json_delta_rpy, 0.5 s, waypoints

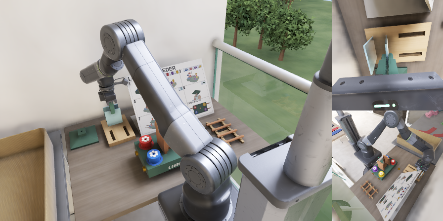R 675 153 106, 2 0 -100, -100 0 -2, 3. Base. Camera -294 258 738, 76 -31 -57, -41 -91 -6

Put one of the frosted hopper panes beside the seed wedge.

{"arm": {"position": {"x": -11.8, "y": -4.4, "z": 41.5}, "rotation": {"roll": 0.1, "pitch": -0.1, "yaw": 0.0}, "grip": 0.00}, "base": {"forward": -0.1, "left": 0.1, "turn_left": 0.0}}
